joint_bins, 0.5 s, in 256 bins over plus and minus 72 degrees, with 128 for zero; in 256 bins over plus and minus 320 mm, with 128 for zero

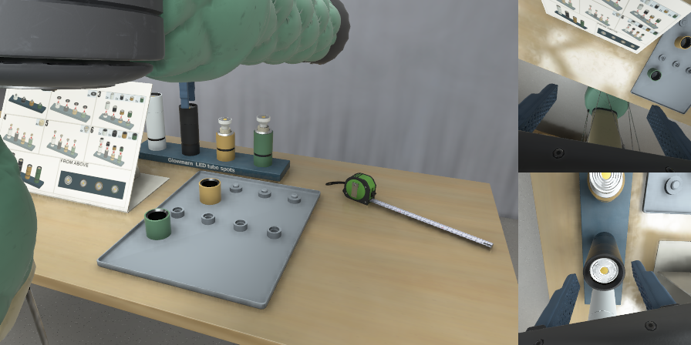R joints 80 18 -86 66 81 -87 133, 964 -22 181, 0 0 -100, -100 -9 0, 64. L joints 108 50 -88 122 -73 97 -107, 619 175 481, 0 0 -100, 0 -100 0, 110. Torso joints 814. Camera -150 -400 511, 89 14 -43, 16 -99 1

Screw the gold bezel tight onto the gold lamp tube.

131 142 127 154 131 126 83 149 128 128 128 128 128 128 128 255 128
